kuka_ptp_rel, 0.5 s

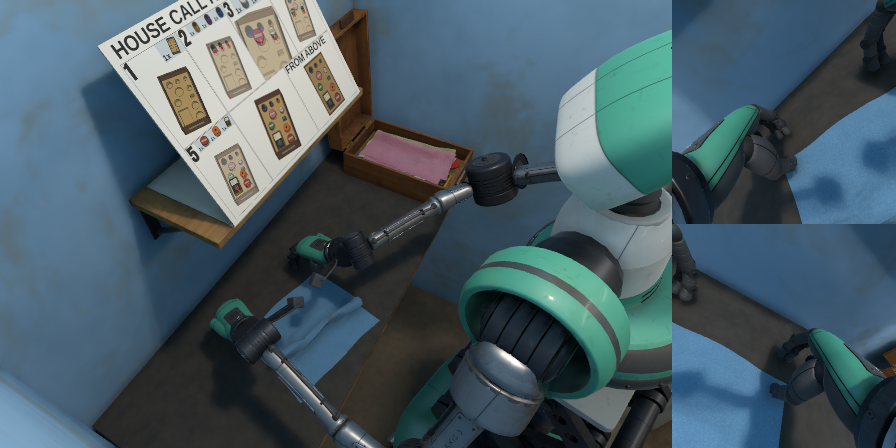R joints 65 -8 -87 67 10 -71 85, 529 194 23, 18 8 -98, 98 5 18, 44, tips 15 18 124, 24 77 125, 6 77 125, -10 40 66, -21 39 59. L joints 3 37 9 101 45 -52 -4, 524 389 21, 19 -7 -98, -98 5 -19, 35, tips 15 -23 124, 24 -73 125, 6 -73 125, -10 -40 66, -21 -39 60. Torso joints 236. Base. Camera 28 568 912, 47 -45 -76, -72 -70 -3

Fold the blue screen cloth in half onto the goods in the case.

R: PTP_REL {A1 -0.03, A2 1.80, A3 1.86, A4 8.62, A5 1.53, A6 -7.69, A7 -0.33}
R: GRIP(50.7)
R: SET_thumb({thumb_x -0.1, thumb_y 1.5, thumb_z 0.1})
L: PTP_REL {A1 -4.32, A2 1.66, A3 4.27, A4 7.18, A5 0.63, A6 -5.34, A7 3.87}
L: GRIP(36.9)
